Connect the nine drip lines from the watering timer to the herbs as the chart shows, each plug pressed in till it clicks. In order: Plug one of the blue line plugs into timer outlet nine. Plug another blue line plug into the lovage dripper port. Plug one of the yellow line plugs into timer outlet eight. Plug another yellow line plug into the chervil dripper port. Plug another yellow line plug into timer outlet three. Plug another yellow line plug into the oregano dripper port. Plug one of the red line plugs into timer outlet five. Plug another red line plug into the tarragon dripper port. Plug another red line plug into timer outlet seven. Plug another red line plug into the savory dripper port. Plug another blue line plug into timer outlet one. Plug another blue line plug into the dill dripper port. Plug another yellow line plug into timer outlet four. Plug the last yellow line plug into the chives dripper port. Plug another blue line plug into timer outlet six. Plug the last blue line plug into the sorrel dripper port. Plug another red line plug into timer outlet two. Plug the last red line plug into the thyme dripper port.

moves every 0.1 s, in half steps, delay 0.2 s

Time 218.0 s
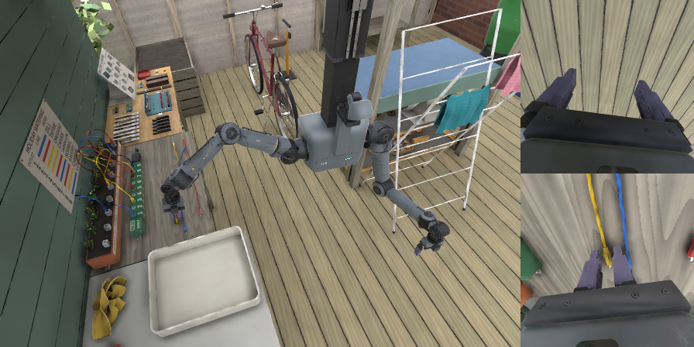C547 R374789450484598490594518527021e447710507 L694888442500600500598500520094e649839520

R537452458504500484500
R540458450506500483500
R537466452506500483500
R528476463503500486500
R518484478501500492500
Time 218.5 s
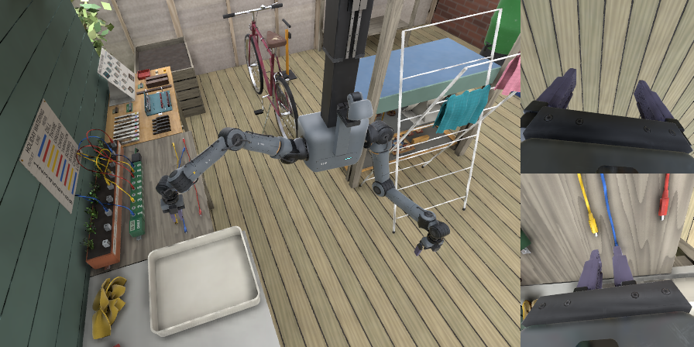C547 R384777439499600494596503528021e453709491 L694888441500600500598500520094e649839520

R509494491500500496500
hold
hold
hold
hold
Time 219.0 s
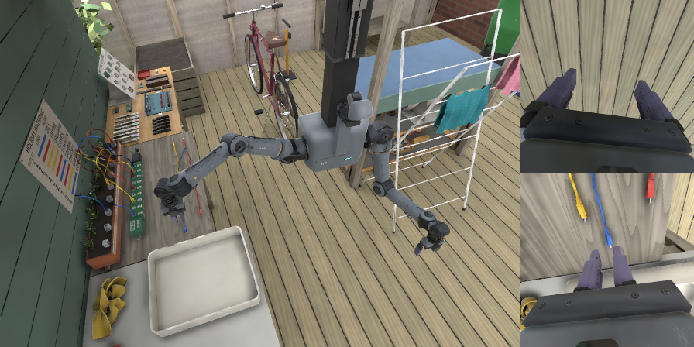C547 R386776437501600495596500528021e455710487 L694888442500600500598500520094e649839520

hold
R500512502500498500500
R500526502500496500500
R500544504500494500500
R499558506500492500500
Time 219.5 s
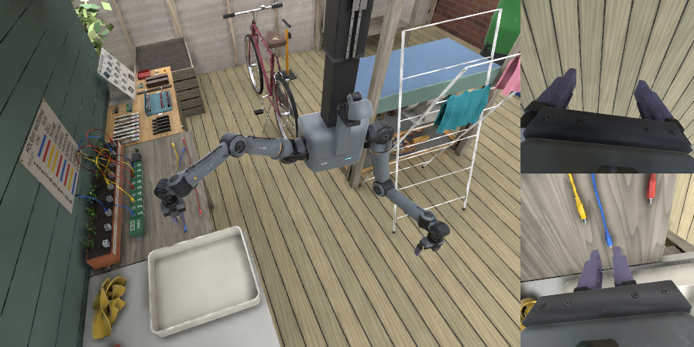C547 R386779437501600495596500529021e454711487 L694888441500600500598500520094e649839520

R499560506500494500500
R500552502500496500500
R500538500
R500526500
R500516500
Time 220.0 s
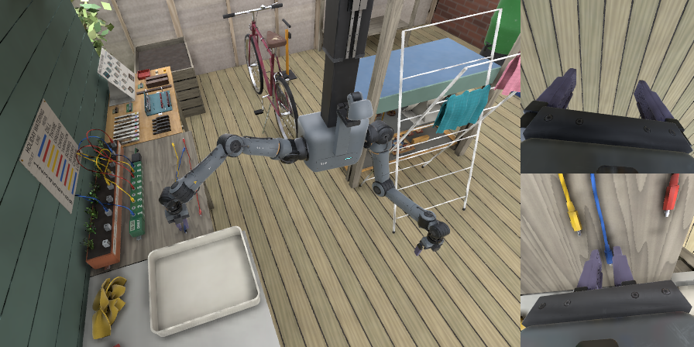C547 R386793438502600495594500534021e449715491 L694888441500600500598500520094e649839520

R500510500
hold
hold
R500502500500500500478
hold
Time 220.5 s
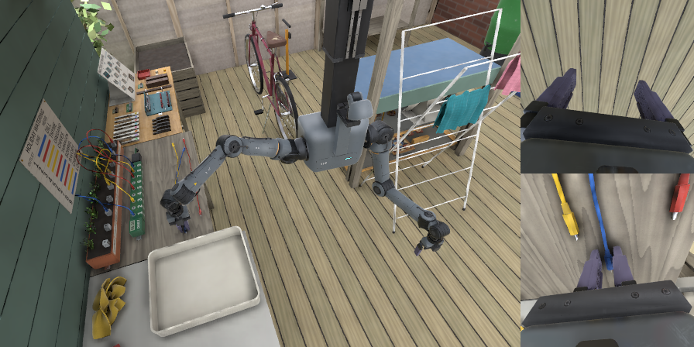C547 R386795438502600495594500534021e448716491 L693888441500600500598500520094e649839520

hold
hold
hold
hold
hold
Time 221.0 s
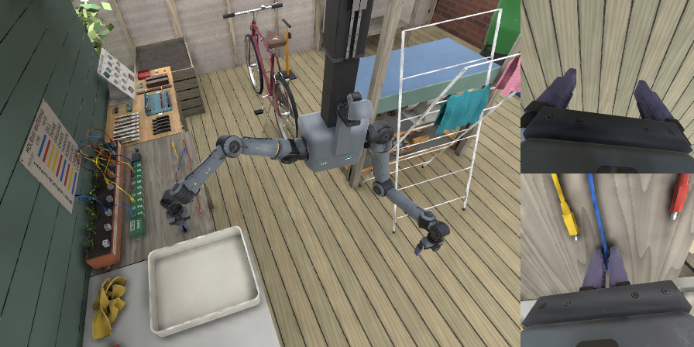C547 R386795438502600495594500534011e448716491 L694888441500600500598500520094e649839520

hold
hold
R500492502e506488503
R498476504500500502500e510482505
R495452508500502504500e515476506
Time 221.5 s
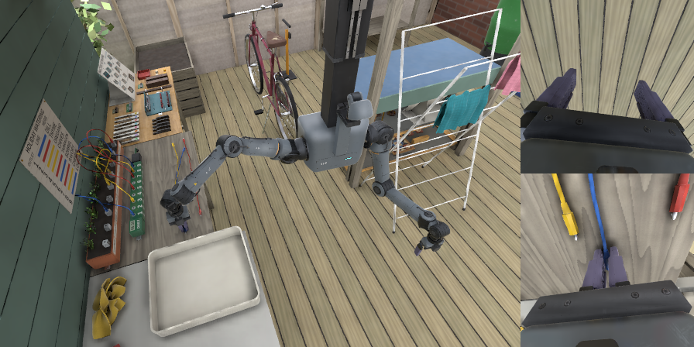C547 R386794438502600495594500534011e449715491 L694888441500600500598500520094e649839520

R493434511498502504500
R493420511497502506500
R489416513499504506500
R479422508499504508500
R466434502497506512500
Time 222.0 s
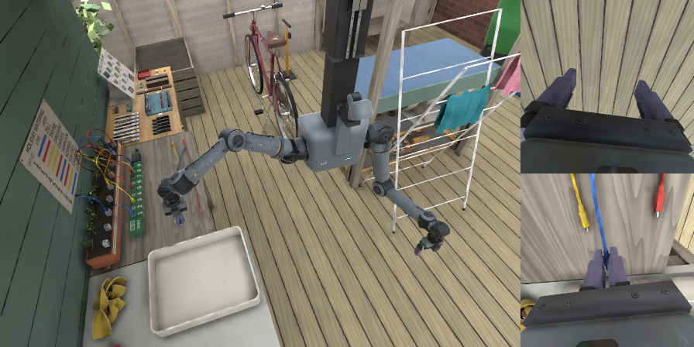C547 R384776441497600493595505532011e454707493 L694888442500600500598500520094e649839520

R448450496496510518500
R433470491496514522500
R431500483496514518500
R440526476495512513500
R455552473497508508500
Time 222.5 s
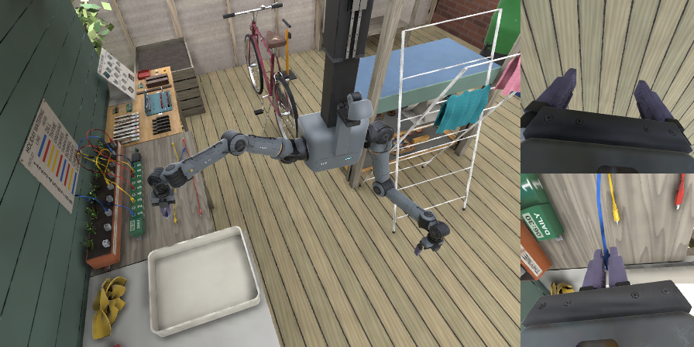C547 R368766438480598491596521521011e454711486 L693888442500600500598500520094e649839520

R469566471500506504500
R480566476500502498500
R494560481501498494500
R505550487501494492500
R515540490501490488500
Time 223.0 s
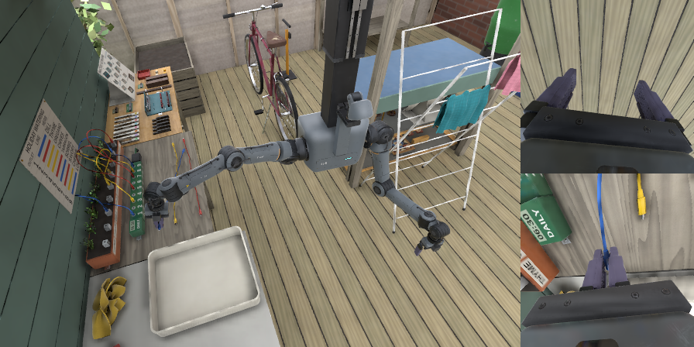C547 R362781433480598492596521518011e449726479 L694888441500600500598500520094e649839520

R521536492501490486500
R523536492501490486500
R523534494503490488500
R519528496503490490500
R513520495501492492500
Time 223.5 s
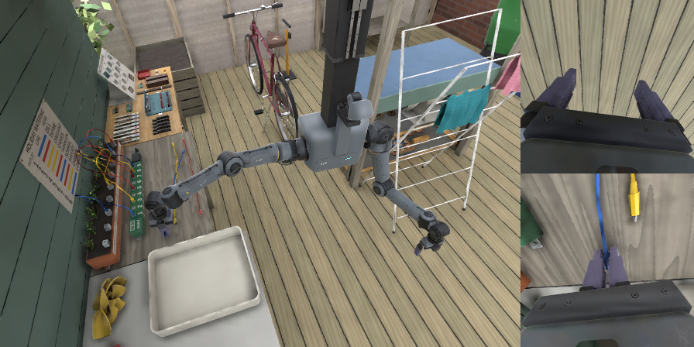C547 R367791430492599493596510527011e447731478 L694888441500600500598500520094e649839520

R508512497501496494500
R504506498
hold
hold
hold
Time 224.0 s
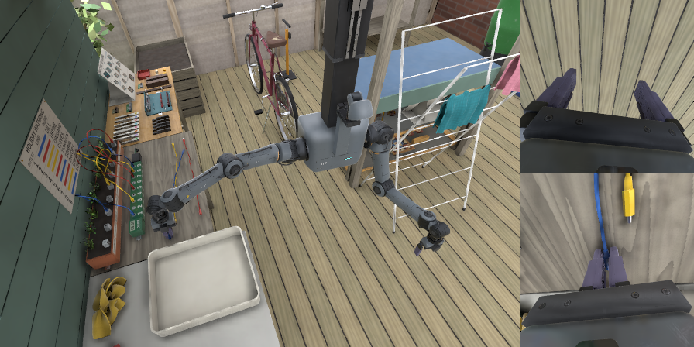C547 R369795430497600493595505531011e447733478 L694888441500600500598500520094e649839520

R500500500500500500510
hold
hold
hold
hold
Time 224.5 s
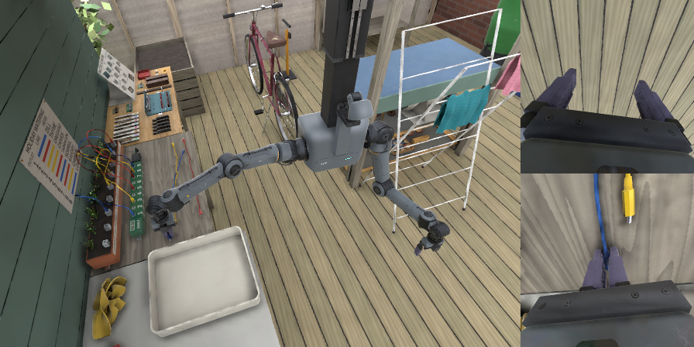C547 R369795430497600493595505531021e447733478 L694888441500600500598500520094e649839520

hold
hold
R500492502
R500482502
R503468510
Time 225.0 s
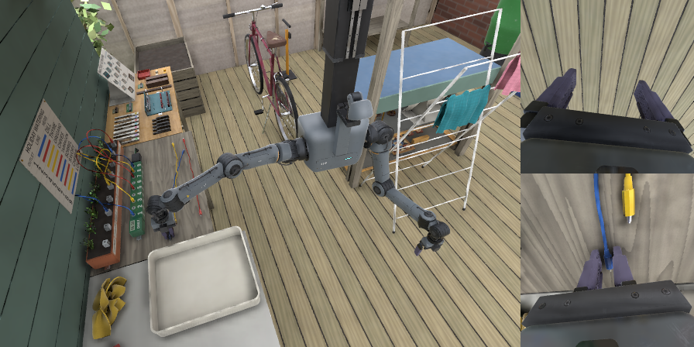C547 R369793430497600493595505531021e447732478 L694888441500600500598500520094e649839520

R503454524496500498500
R506448543494500495500
R508450561493500493500
R511454570491500491500
R511462570491500491500
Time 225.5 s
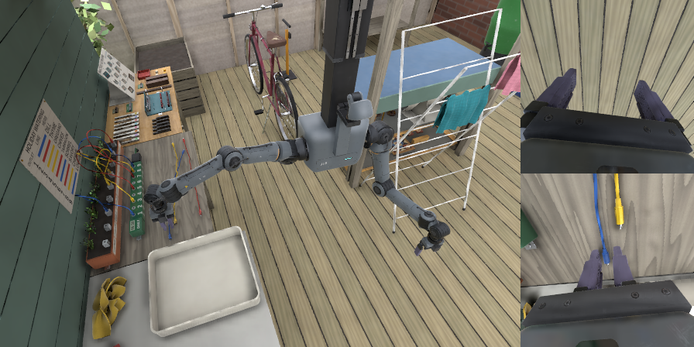C547 R370781441500599488595503531021e447722485 L694888441500600500598500520094e649839520

R508472555495500493500
R506482535496500496500
R504492517
R502496504500500498500
hold
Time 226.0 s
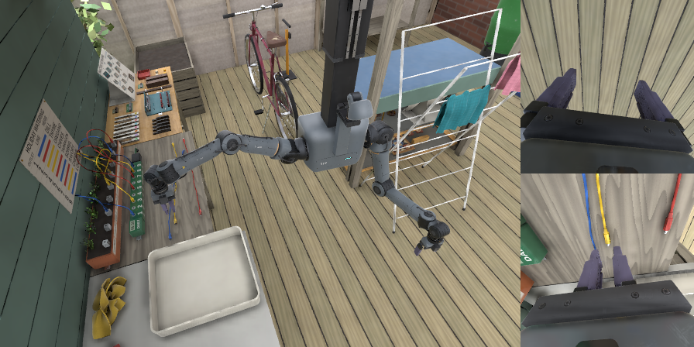C547 R372775451505598483595501531021e447714497 L694888442500600500598500520094e649839520

hold
R498514500
R498530500500502500500
R498548500
R498562500500502500500
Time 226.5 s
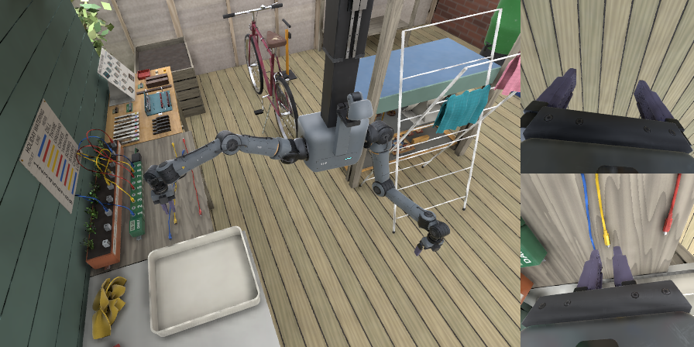C547 R372778451505598483595500530021e446715497 L694888441500600500598500520094e649839520

R498562500500502500500
R498552498500502500500
R500538496
R500526496
R500516498
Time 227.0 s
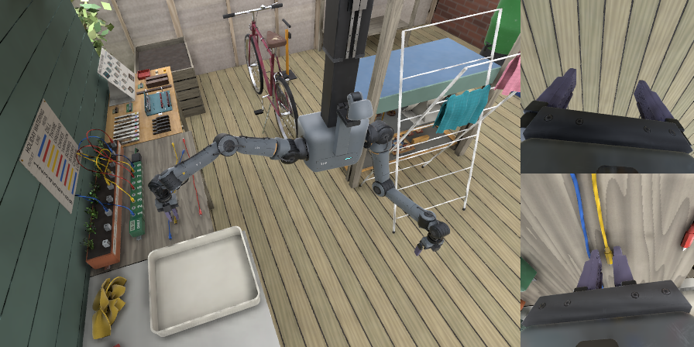C547 R371794451505598483596500528021e442721499 L694888441500600500598500520094e649839520

R500510498
R500508500
hold
R502508500500500500479
hold
hold
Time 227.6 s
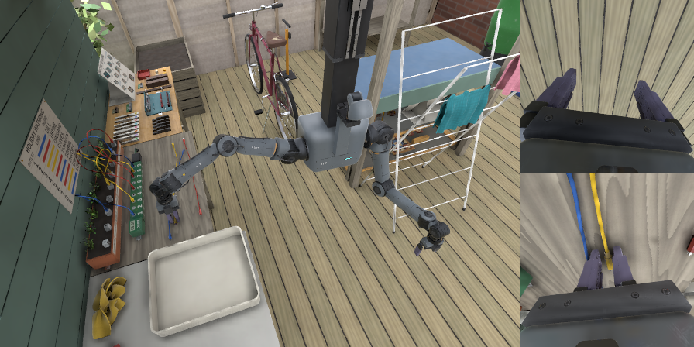C547 R371795451505598483596500528021e442721499 L693888441500600500598500520094e649839520

hold
hold
hold
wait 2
R500498500
R498486504
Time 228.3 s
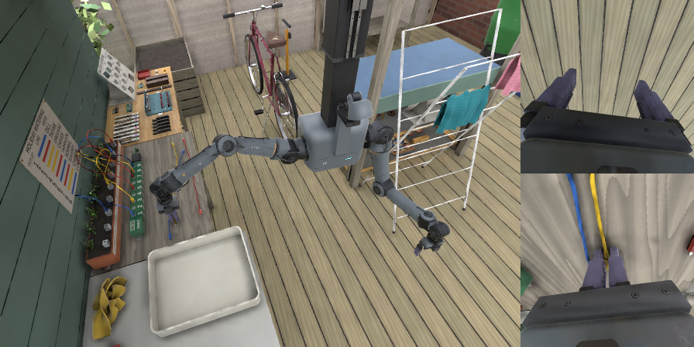C547 R371795451505598483596500528011e442721500 L693888441500600500598500520094e649839520

R493468511501496506500
R482456518502490514500
R467456531505478529500
R455464542510466541500
R444470550513458552500
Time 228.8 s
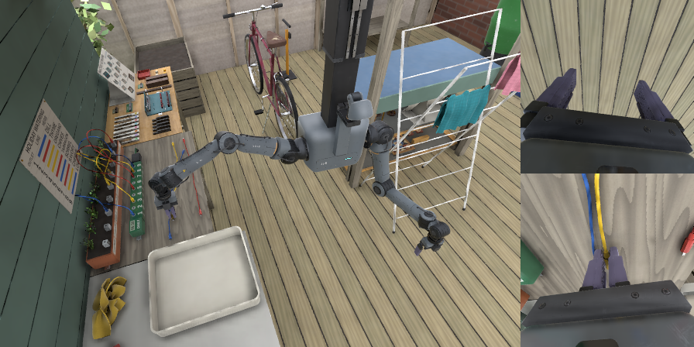C547 R367787455495599485592511537011e444716502 L694888441500600500598500520094e649839520

R438474554512452560500e527446569
R438472554514450562500e529452571
R438472554518452562500e525462563
R438472554524456561500e524470541
R438470554532460562500
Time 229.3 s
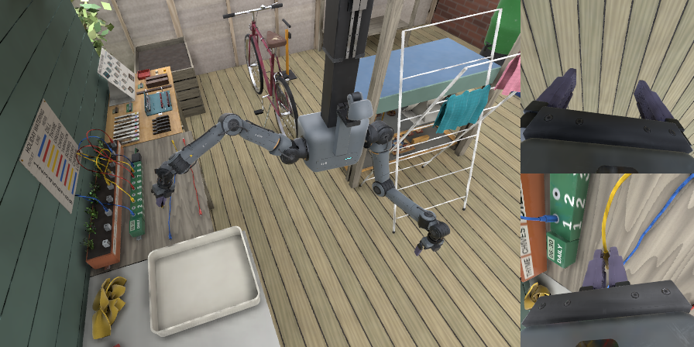C547 R349778471445582485545545577011e451703519 L694888442500600500598500520094e649839520

R440468554540466561500
R440468554544472561500
R440468552546474561500
R440470550544476561500
R433482539537480552500
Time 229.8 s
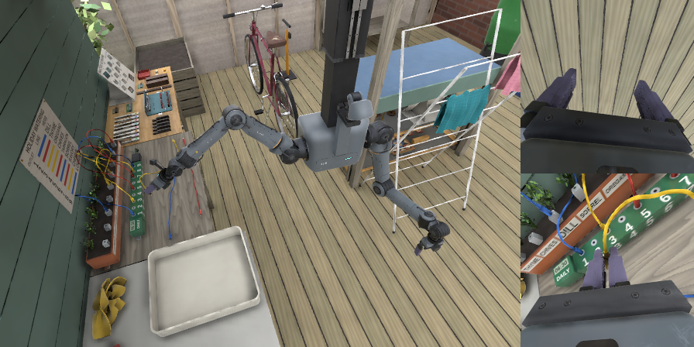C547 R332769485411545488497520598011e454699519 L694888441500600500598500520094e649839520

R425498526526486543500
R422516512515492530500
R428532500506496517500
R448538495501498508500
R470536495
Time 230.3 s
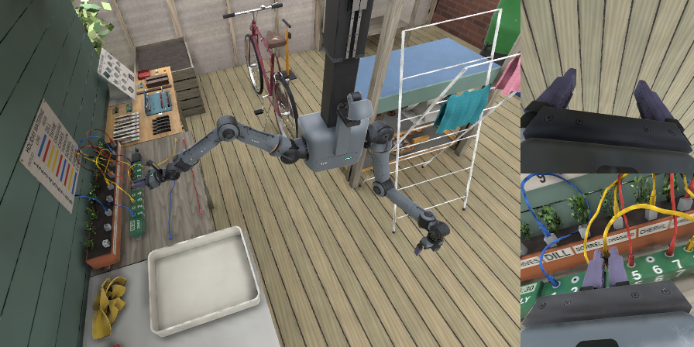C547 R312772490403519485485500599011e443714514 L693888441500600500598500520094e649839520

R486526499
R494518499
hold
R500502498
hold
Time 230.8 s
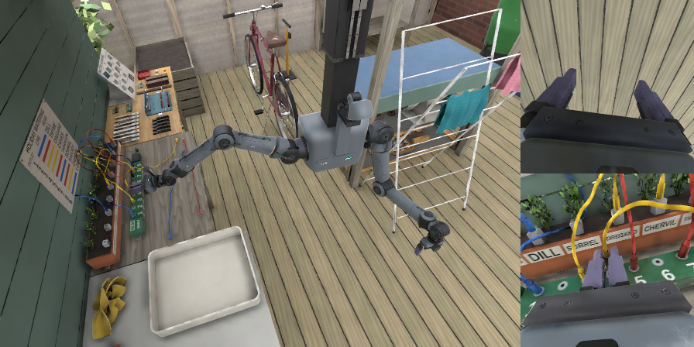C547 R310777489403519485484500599011e439721513 L694888441500600500598500520094e649839520

hold
hold
R502506500
R502510498
R502510498
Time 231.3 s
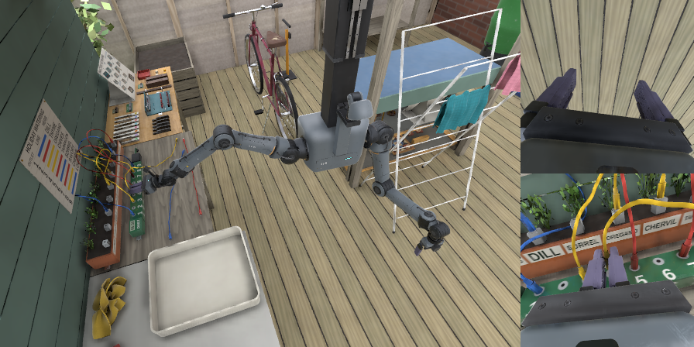C547 R310778489403519485484500599011e439721513 L694888441500600500598500520094e649839520

R500510500
R502514500
R504522500
R504528500
R504532500
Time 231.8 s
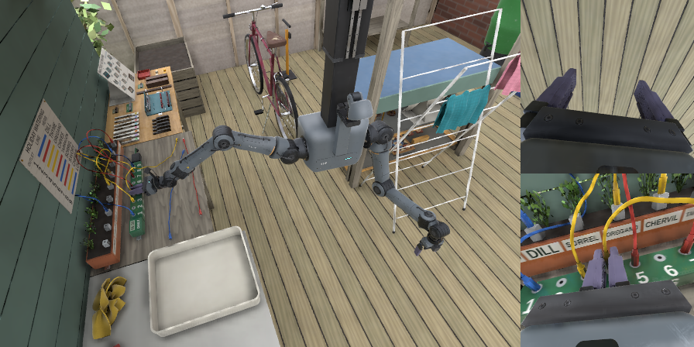C547 R310780489403517485484500599011e439722512 L693888441500600500598500520094e649839520

R504534500
R506532501
R506530501
hold
hold
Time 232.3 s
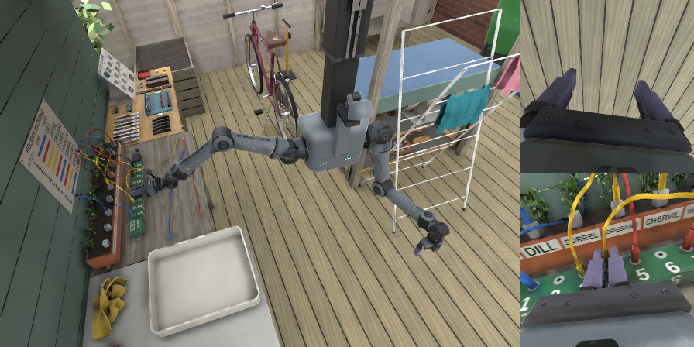C547 R310781489402516485484501599011e438723512 L693888441500600500598500520094e649839520

hold
hold
hold
hold
hold
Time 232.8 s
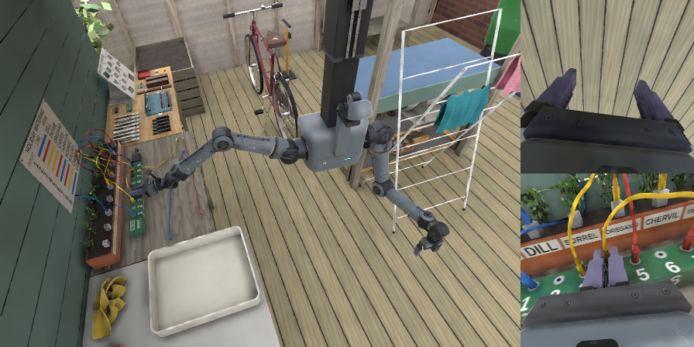C547 R310781489402516485484501599011e438723512 L693888441500600500598500520094e649839520

hold
hold
hold
R502518502500500496500
R502506502500502498510
